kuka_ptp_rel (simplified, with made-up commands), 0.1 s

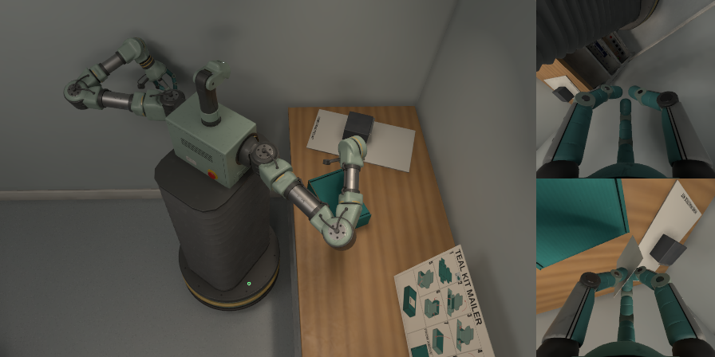R joints 97 109 -72 138 129 -97 45, 294 -433 1068, 45 12 -88, 86 22 47, 0, tips 0 -5 145, 5 5 145, -5 5 145. L joints 90 123 -69 138 157 -101 -13, 182 388 1063, 22 -42 -88, -42 78 -47, 11, tips 0 13 147, 12 -7 146, -12 -7 146. Torso joints 362. Base. Camera -670 -750 2356, 46 34 -82, 59 -81 0

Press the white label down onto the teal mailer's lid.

R: PTP_REL {A1 0.00, A2 0.03, A3 0.07, A4 0.07, A5 0.04, A6 -0.03, A7 0.05}
R: GRIP(39.9)
L: PTP_REL {A1 0.03, A2 0.08, A3 -0.04, A4 -0.02, A5 0.03, A6 -0.03, A7 -0.08}
L: GRIP(11.5)
SET_base({forward -18.6, left -6.6, turn_left -3.31})
